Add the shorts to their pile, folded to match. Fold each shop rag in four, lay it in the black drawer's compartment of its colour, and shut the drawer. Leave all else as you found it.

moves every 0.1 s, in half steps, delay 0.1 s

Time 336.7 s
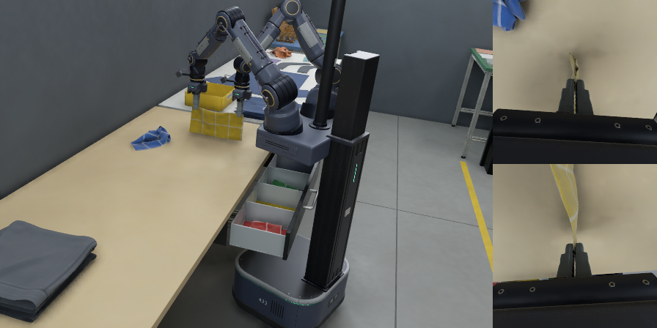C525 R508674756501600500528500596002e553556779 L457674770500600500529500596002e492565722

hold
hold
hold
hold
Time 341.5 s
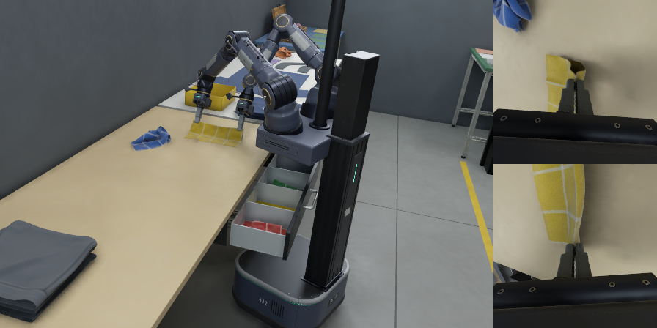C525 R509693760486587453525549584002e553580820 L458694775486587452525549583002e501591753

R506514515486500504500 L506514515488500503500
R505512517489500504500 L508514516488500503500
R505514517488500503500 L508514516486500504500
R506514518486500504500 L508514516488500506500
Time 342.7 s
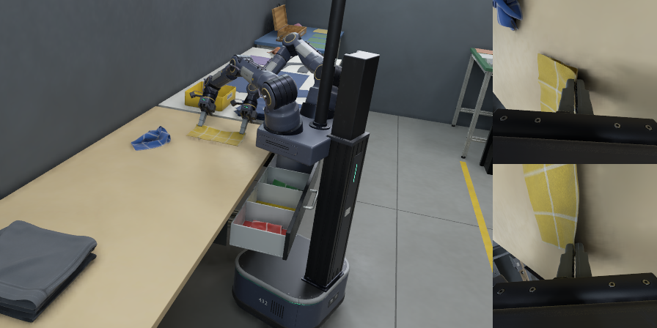C525 R512701770481574436521567571002e569604842 L461701785481574436522567571002e506618763

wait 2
L502498497499500502500
R501498498500500500514 L502498497499500502514
hold
L500498497
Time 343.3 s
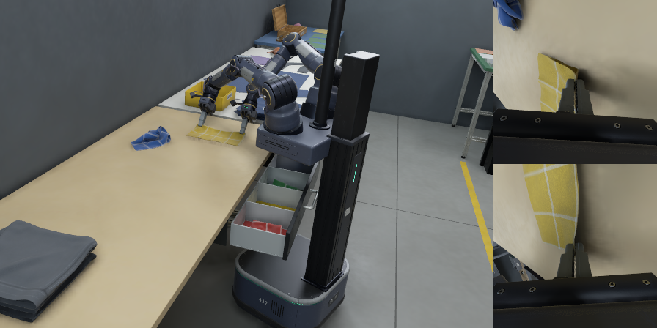C525 R512701770481574436521567571002e569604842 L462701785481574436521567571005e507618763

hold
R500500497
hold
hold
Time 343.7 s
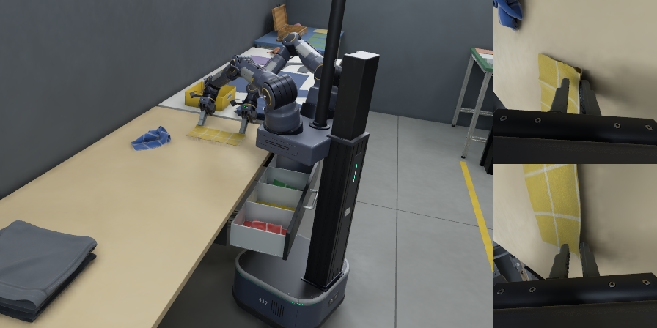C525 R512701770481574436521567571016e569604842 L461701785481574435521567571016e506618763

hold
hold
hold
L501500496
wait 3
R505488507 L502486507
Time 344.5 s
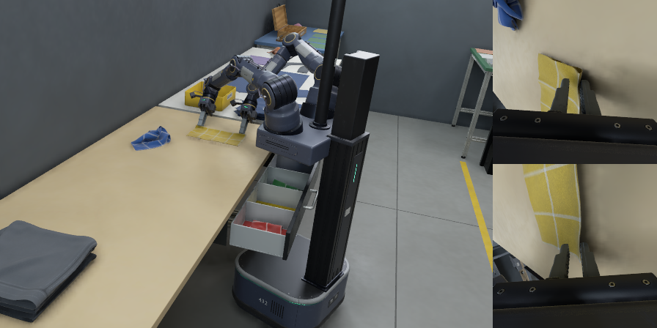C525 R512701770481574436521567571016e569604842 L461701784481574435521567571016e506618763

R508476516500500500504 L506474518501500498504
R510466526 L510464523
R508464529503498500505 L511464521501502498505
R505468522507492501500 L508468506505508497500
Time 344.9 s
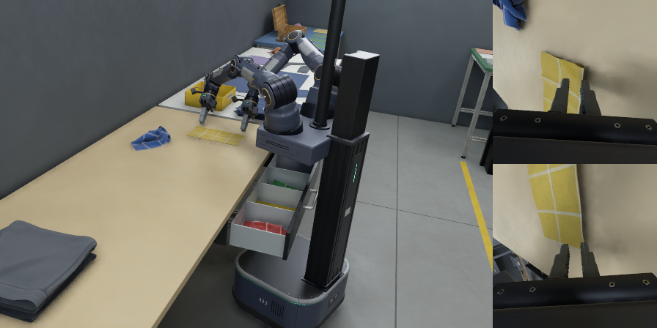C525 R513696774481574436521567571016e572601843 L463696788481574436522567571017e507618763

R504476514512486501505e500470490 L505476491511516493500
R502482507514482501500e488472486 L503480480513518490500
R501486506517482501500e482470481 L504484475513518490504
R501486506517480501500 L503484474513520490500
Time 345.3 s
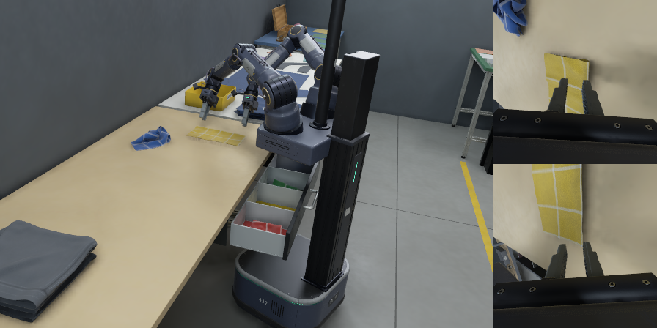C525 R514692777487579440513561578023e574595842 L464692787479580443532561573025e508606762

R501486506517480501503 L504484472515520491500
R501486506516482500500 L505484474515518491500
R501486506517482501500 L505484474513518490503
R501486506517480501500 L504484472513520490500
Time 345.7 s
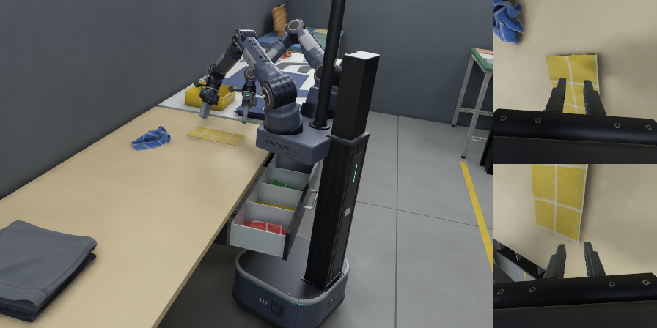C525 R514689779494586450500550587026e569586836 L464688781478587456548550572028e507587755

R502486504517480501503 L504486472513520490500
R501486506514482501500 L505486474513518490500
R501484506514482501500 L504484475513518490503
R501484506517480501500 L504482475513520490500
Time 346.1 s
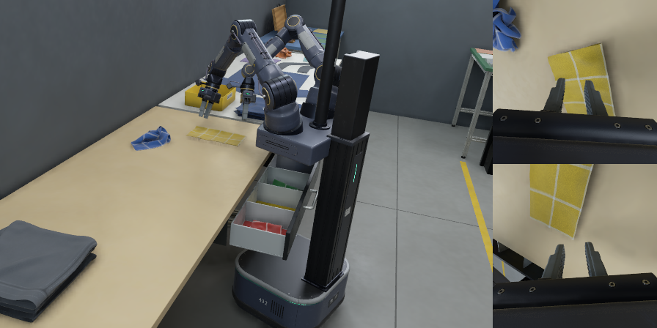C525 R514686781500591459488540591029e567581831 L465686776478592467561539569031e505576747

R499484504517480501503 L505484474513520490500
R499486504517482501500 L505484474513518490500
R499486507516482502500 L505484474513518490503
R501486508514482501500 L505484474513518490500
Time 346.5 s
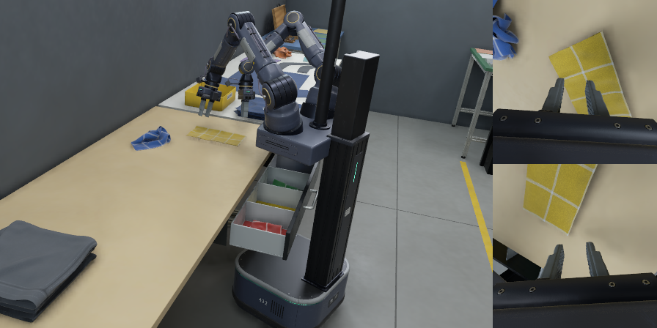C525 R514683782504596471475529592032e564576826 L466683771481596479573528563034e502568737

R499486507516480500503 L505484474513520490500
R498484506517480501500 L504486475512520491500
R495486506516482502500 L507488478512520491500
R492490507509480505500 L509492479511520493500
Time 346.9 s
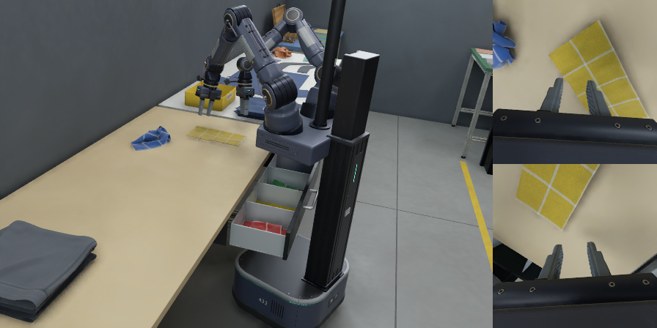C525 R513680784506598482462519591035e563572822 L467680767485598490582518554034e499563727

R486494504502478507500 L509496479509522495503
R483498502499478507500 L509498482508524496500
R480500502498478509500 L511498483508524496500
R479500501498476509500 L509498482507522498500
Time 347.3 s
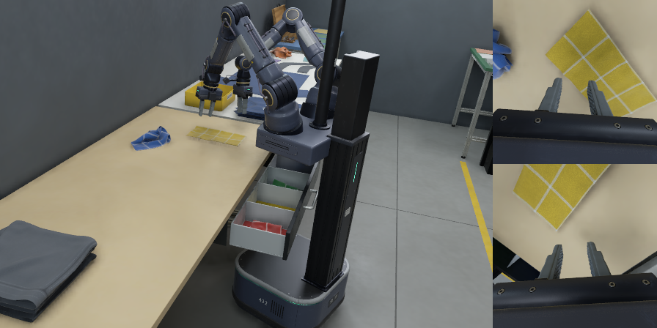C525 R510680785505599484450516585035e562573822 L468680763487599497590513542037e497561721

R478498503498476509503 L509500482508522496500
R479500501498478509500 L509500482508524496500
R479500501498478509500 L509500482508524496500
R480498502498478509500 L511498483508524496500
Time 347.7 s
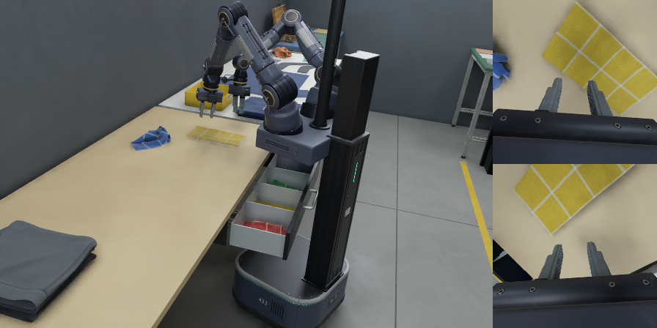C525 R505680785501599483435514575035e561576824 L470680760490599505596508527037e494559714

R480498502498478509500 L511498480508522496500
R479498501497476510500 L511498480508524496500
R480500499497476508500 L511500483508524496500
R480500502498478509500e496526515 L511500483508524496500
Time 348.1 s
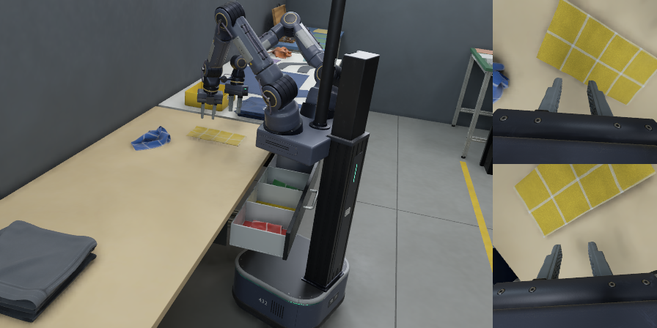C525 R501680786498598481423510563038e561578825 L472680756494599512599505511037e492559706

R479500501498478509500e496524515 L511498480508522496503
R480498502498478509500 L512498481508522496500
R479498501498476509500 L512498481508524496500
R480500502498478509500 L512500481508524496500
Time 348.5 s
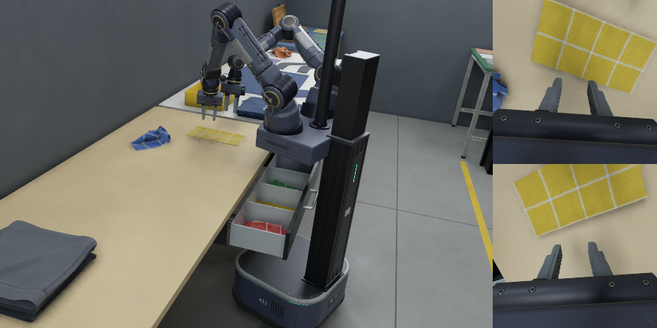C525 R496680786496598479413507549038e560583828 L474680753499598518600502494040e489559698

R479498504497478510500 L509498482507522498500
R482498501497480508500 L511498483507522498500
R484500500498480506500 L510498485507520498500
R487498500498484506500 L507500488505516497500
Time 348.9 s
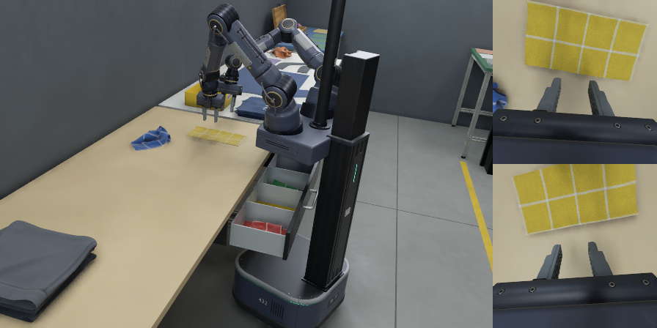C525 R492680787494597476406502535038e559587830 L476680749505597523598501478040e487560690

R490498503499488507500 L506500489504512498500
hold
L504498498
hold
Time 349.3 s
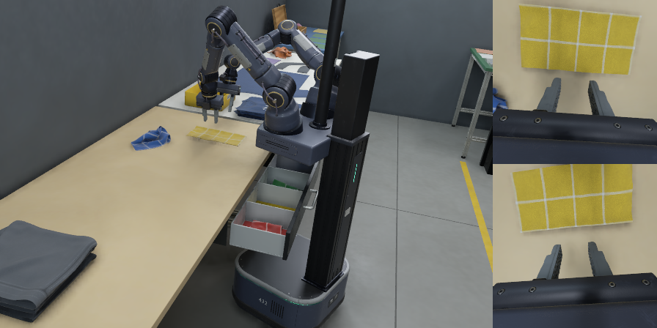C525 R490680787492597475404499528038e559588830 L476680748507597525596500471040e485562685

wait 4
L503498502
hold
L503500500
hold
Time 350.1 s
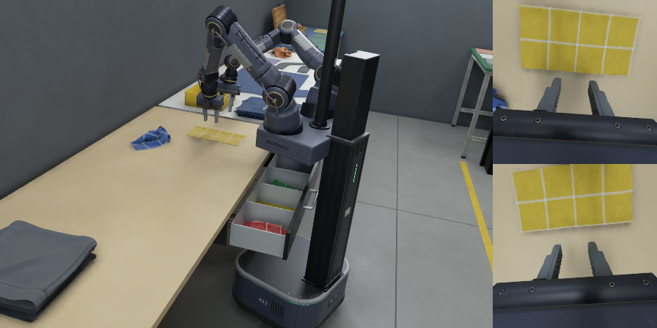C525 R490680787492597475404499529038e559588830 L477680748507597525596500471040e485562686

hold
R499508492 L505508504
R497520485500500500503 L507518508
R496532479 L507532513
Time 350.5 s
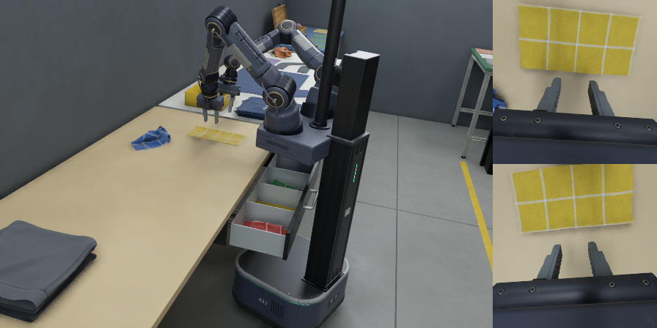C525 R489682785492597475404499529038e557589830 L477682748507597525596500472040e484563687

R493538477 L507538513
R493542474500500500500 L509544515
R492544471 L509544515500500500500
R494542472500500500500 L510542516
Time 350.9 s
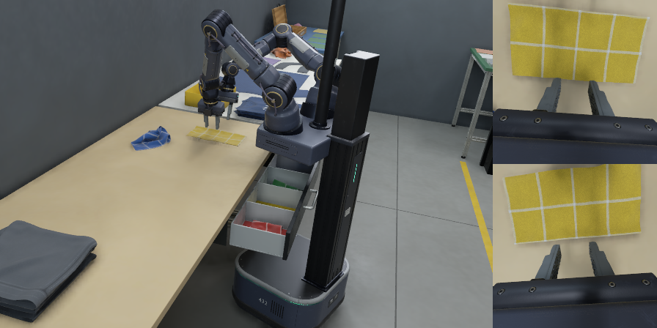C525 R488690781492597475404500529041e552594827 L478691751507597524596500471040e480568695

R494542472 L510542516
R494542475 L510542513
R495542478500500500500 L507542511
R497536488 L505534507
